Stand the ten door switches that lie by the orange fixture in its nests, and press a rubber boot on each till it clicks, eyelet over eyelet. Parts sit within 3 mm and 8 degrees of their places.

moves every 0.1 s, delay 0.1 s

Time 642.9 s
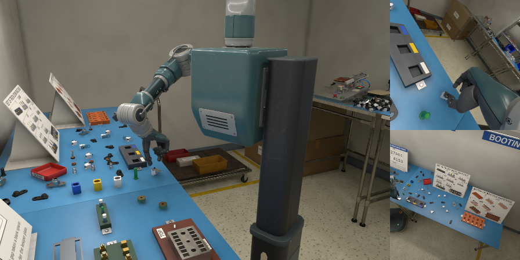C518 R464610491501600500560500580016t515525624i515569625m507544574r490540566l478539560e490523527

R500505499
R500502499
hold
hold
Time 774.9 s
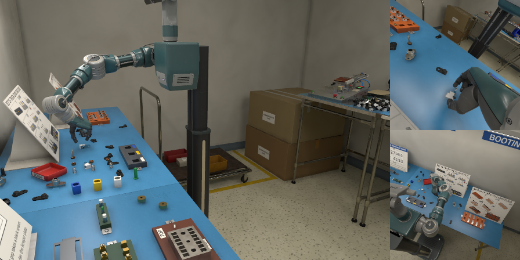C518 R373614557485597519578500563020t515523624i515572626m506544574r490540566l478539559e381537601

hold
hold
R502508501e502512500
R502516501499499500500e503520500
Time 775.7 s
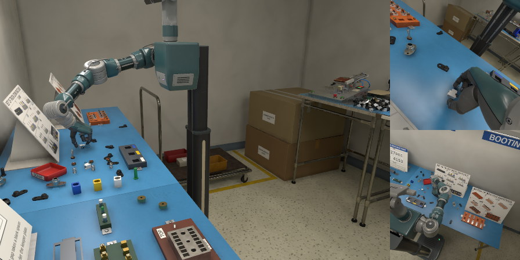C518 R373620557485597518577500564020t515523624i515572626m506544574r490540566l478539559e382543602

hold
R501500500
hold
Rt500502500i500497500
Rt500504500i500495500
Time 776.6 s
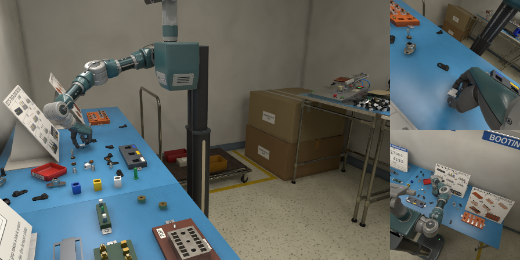C518 R373620557485597519577500564013t515527624i516566626m506544574r490540566l478539559e382544601

Rt500504500i500494500
Ri500494500
Rt500502499i500496498
Rt500508498i501491497m500500498r500500498l500500499
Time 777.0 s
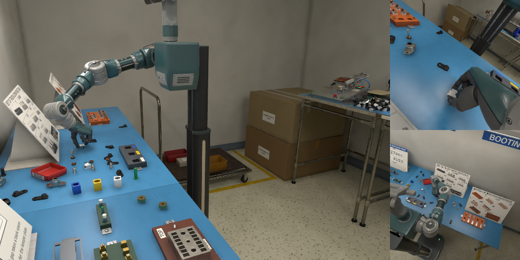C518 R373620557485597519577500564009t515529625i515562626m506544574r490540566l478539559e382544601

Rt501514496i502487495m500500497r500500497l501500497
Rt501515496m500500497
R502497500t501515496i502486496m500500497r500500497l501501497
R502487501m500500497r500500497
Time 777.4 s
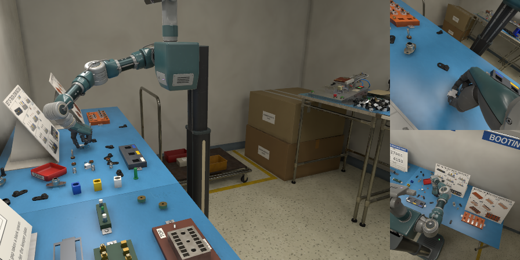C518 R373620557485597519577500564008t515529624i516560625m506544571r491540563l479540556e382544601

R502477502499500500500i502486495m500500497l500500498e492492510
R508472512494501496500t502515496m500500497r500500497l500500498e481489532
R516471524487503490500e472489555
R523472537481505485500m500500497r499501497l500501498e470490577
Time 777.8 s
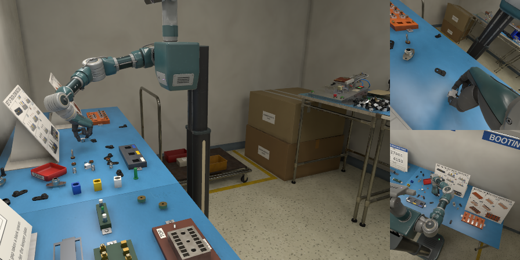C518 R375611560489599513578501563008t515529624i516560625m506545568r491540559l479540554e378541607

R529475544476506482500
R533477549473507480500m500500497l500501498
R536480551471508479500
R536485551470509480500m500500498r500502499e519523607
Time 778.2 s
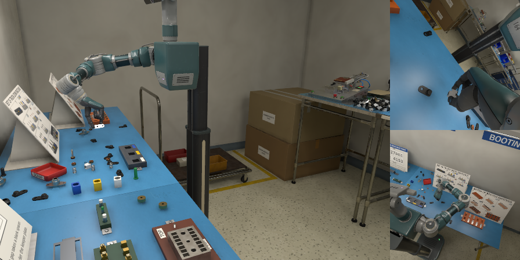C518 R387601577513597478583501555008t515529624i516560625m506545565r490541557l478541552e368539644

R536489550469511482500e533519604
R535493548469514484500
R533497546470516486500
R530502542471520489500
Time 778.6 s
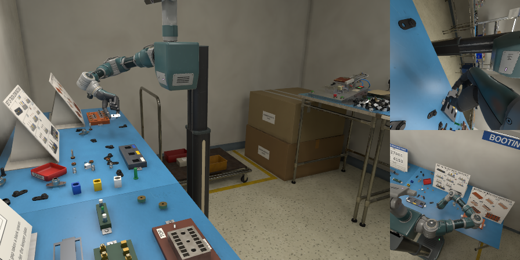C518 R402596596527572436592501539008t515529624i516560625m506545563r490543556l478542551e380545687

R527506537473523492500
R522511530477527496500
R517516524480530498500
R511520517485531501500
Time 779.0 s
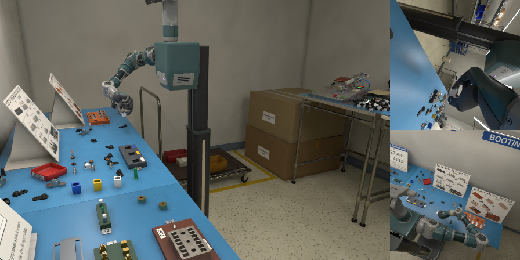C518 R411597610503541409600500504008t515529624i516560625m506545563r490543556l478542551e405538716

R506523511490531502500
R503526507493529502500
R502529505494528502500
R500529503496524503500
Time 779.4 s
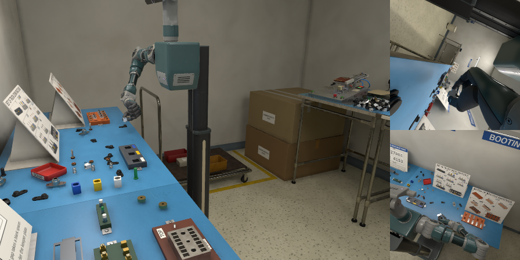C518 R412607615463528411592499461008t515529624i516560625m506545563r490543556l478542551e414532722

R500527501498517503500
R500522500499510502500
R500518499500505501500
R500513499
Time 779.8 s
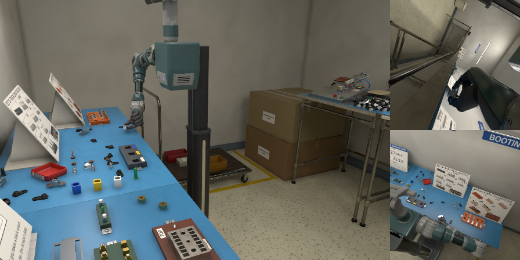C518 R411618616444524421581500442008t515529624i516560625m506545563r490543556l478542551e413540721

R500506499
hold
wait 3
R500500499
hold
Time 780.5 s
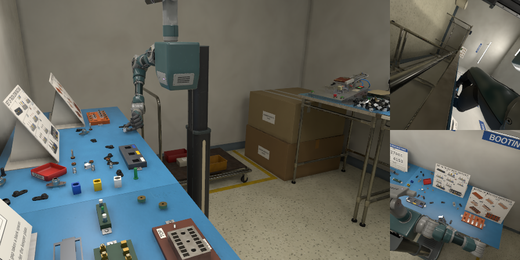C518 R411620616443524421581500441008t515529624i516560625m506545563r490543556l478542551e413543720

hold
hold
R501501499
R501503499
R501504499
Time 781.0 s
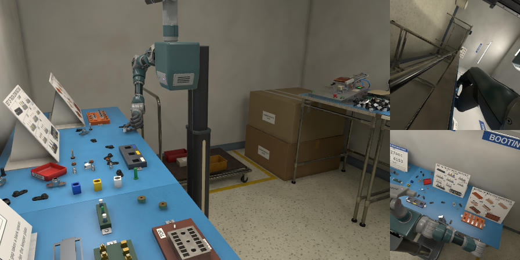C518 R411621616443524421581500441008t515529624i516560625m506545563r490543556l478542551e413543720

R501504499
R501503499
R501500499
hold
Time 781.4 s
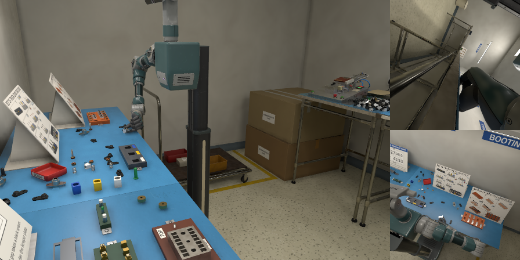C518 R411622616443524421581500441008t514530624i516560625m506545563r490543556l478542551e413545720

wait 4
Rt502513496i502488496
Rt501506499i501495499
Rt500499500i500501500
Rt500499500
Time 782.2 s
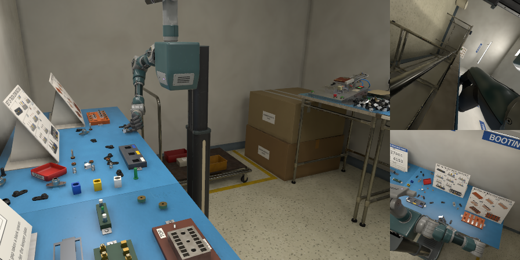C518 R411622616443524421581500441009t515529624i516561626m506545563r490543556l478542551e413544720

Rt500498500i500501500
Rt500498500i499502500
Rt500496500i499504500
Rt501496500i500506500m500500502r500500503l500500503
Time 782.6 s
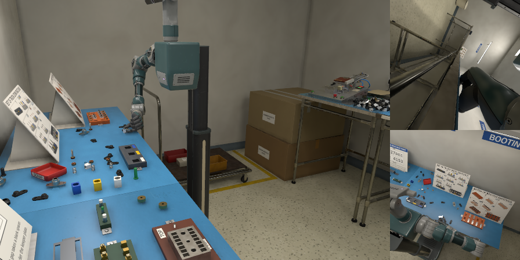C518 R411622616443524421581500441012t514526624i515563626m506545563r490543556l478542551e413544720

Rt501498500m500499507r500499504l500499503
Rt500501500m500499505r500498507l501498506
R501499500t500501500
R505498505500500499500m500499504r500501503l500500503
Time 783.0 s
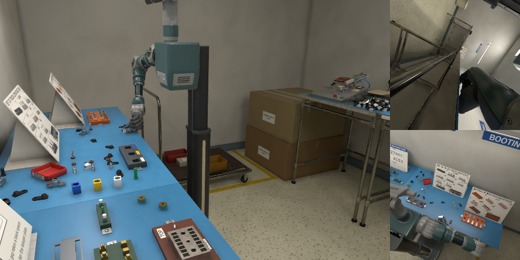C518 R411622616443524421581500441017t515524624i515569626m506543568r490541562l479540556e413544720

R511496513r500500502l500500502
R513486515505500496500r500500502
R510473511513500491500m500500502
R510471511514494491500m500501502r500499501l500499501
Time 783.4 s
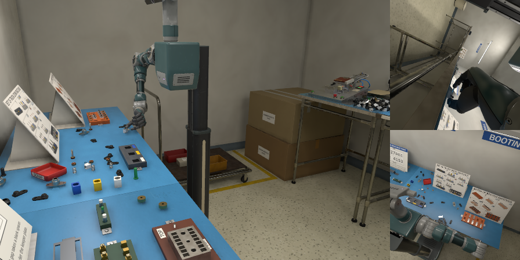C518 R414618621444531423581499441016t515524624i515569626m506542572r490541565l479539559e414539722

R514479517509485494500
R515486520506478496500
R513489518507473497500
R508490512509469497500
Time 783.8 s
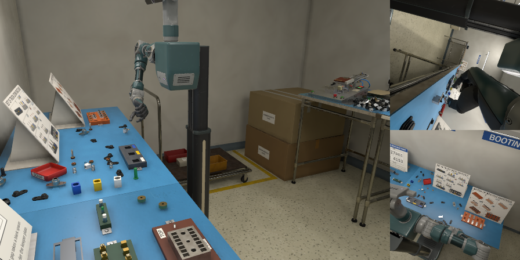C518 R420610628465545418592500461017t515524624i515569626m506543574r490540566l478539560e418521724

R502492505512467497500
R495494497515468498500
R489496489519469500500
R485498484521471502500
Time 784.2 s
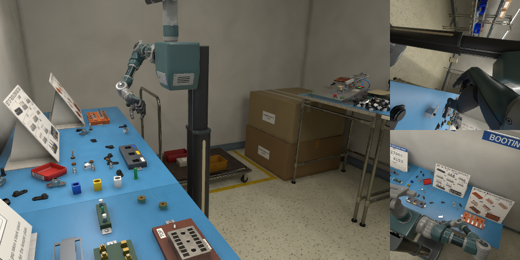C518 R421607630505561421600500506017t515524624i515569626m506543574r490540566l478539560e416522724

R483500480523474505500
R482501477524475508500
R483501476525476511500
R486501476525477513500e455546435
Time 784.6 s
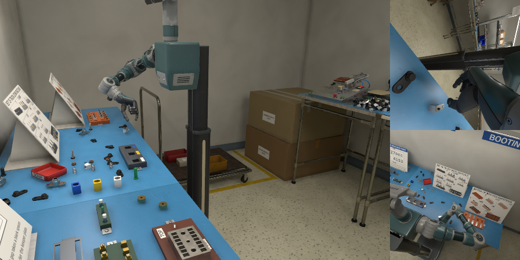C518 R415608623524584450590500543017t515524624i515569626m506543574r490540566l478539560e404550712

R490501477524478515500e454524432
R493501480521478517500e456504435
R496501485518479516500e463492443
R500501490514482514500e472488454
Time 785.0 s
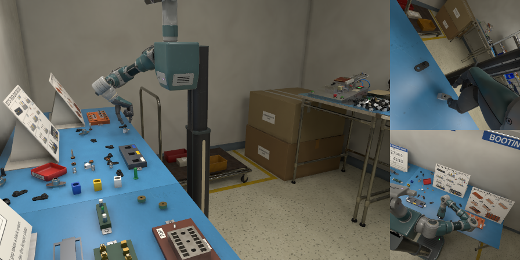C518 R409609616513598486572500569017t515524624i515569626m506543574r490540566l478539560e386562685

R502500495509487510500e481487467
R502501498505491507500e487487479
R502504499503496503500
R502506499e496494496
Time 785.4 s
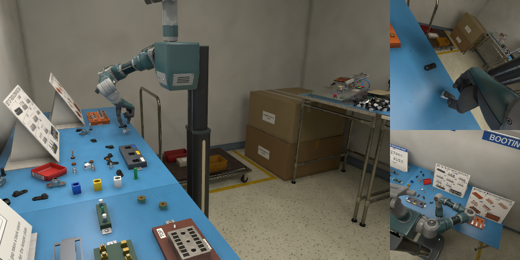C518 R409610614500600499559500581017t515524624i515569626m506543574r490540566l478539560e376557669

R502505499e497493499
R501502499e497493500
hold
hold
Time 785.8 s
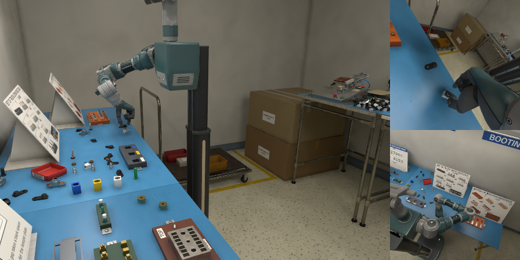C518 R409612614500600500559500581017t515524624i515569626m506543574r490540566l478539560e375555668

hold
R502500500
hold
R502501500
hold
R502500500
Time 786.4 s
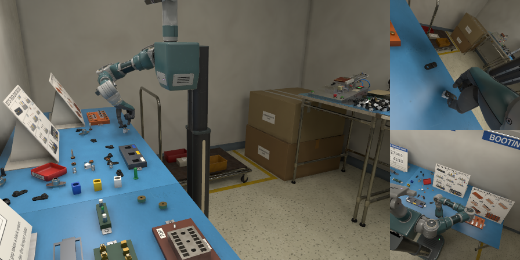C518 R409612614501600500559500581017t515524624i515569626m506543574r490540566l478539560e375555668

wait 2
R501508499500497501500e498497498
R501516499500496501500e497495493
R500516499e497494495
R500510499500499500500e497494497
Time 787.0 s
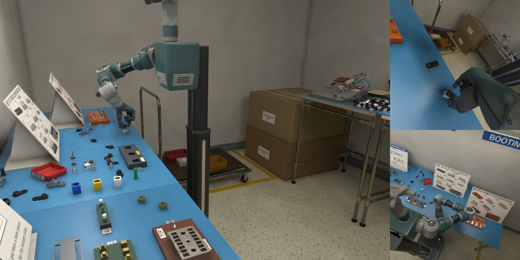C518 R409615614500600500557500582017t515524624i515569626m506543574r490540566l478539560e374554666

R501505500
hold
hold
hold
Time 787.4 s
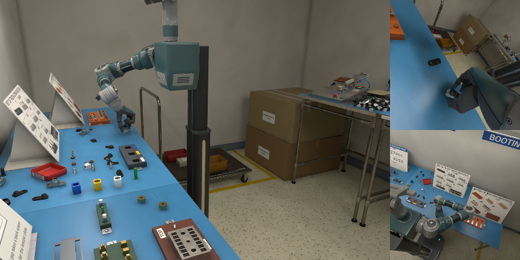C518 R409618614500600500556500583017t515524624i515569626m506543574r490540566l478539560e374553665

hold
hold
R501499499
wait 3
Rt500505500i500494500
hold
Rt500505500i500493500
Rt500504500i500493500
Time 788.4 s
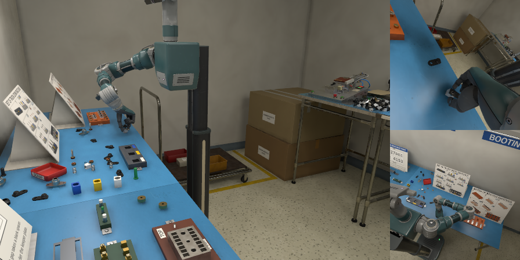C518 R409618614500600500556500583011t515528624i515565626m506543574r490540566l478539560e374553665

Rt500504500i500493500
Rt500504500i501493500
Rt500503499i501495498
Rt501508497i502490496m500500498r500500498l501501498
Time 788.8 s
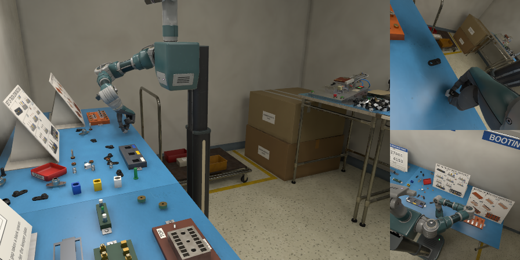C518 R409618614500600500556500583005t515531625i515559627m506543574r490540566l478539560e374553665

Rt501514495i502486494m500500497r500500497
R501500499t501516495i502486495m500500497r500500497l501501497
R501494500m500500497r500500497e498493501
R501482500t502515496m500500497r500500497l500500498e494481500
